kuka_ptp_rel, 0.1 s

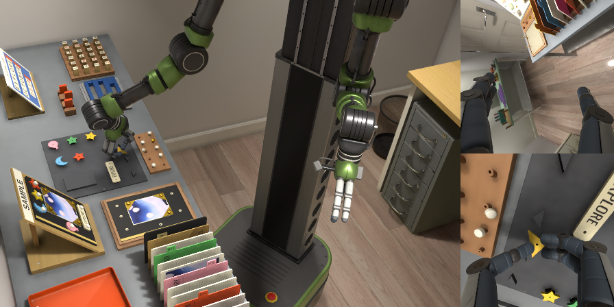R joints 31 14 52 -21 -106 -28, 352 -439 6, -9 0 -100, 100 -3 -9, 8, tips 0 -13 130, 12 13 131, -12 12 131. L joints 26 -19 138 0 -110 -1, 404 373 321, 69 32 -65, -59 -28 -76, 126, tips 0 75 145, 12 -74 147, -12 -74 147. Torso joints 821. Base. Camera 1414 688 1434, -62 -40 -68, -60 80 8

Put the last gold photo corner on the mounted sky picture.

R: PTP_REL {A1 -0.67, A2 -1.09, A3 1.58, A4 -2.85, A5 1.57, A6 -3.98}
R: GRIP(0.0)
